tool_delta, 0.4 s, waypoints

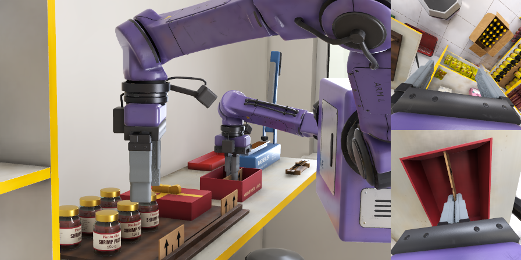R 112 402 1873, 1 100 0, 93 -1 -38, 6. L -70 214 934, 0 100 0, -7 0 -100, 94. Base. Camera 1290, 0 14 99, 100 -1 0

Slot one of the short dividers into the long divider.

R486505438500500500534 L500500500 B500500500
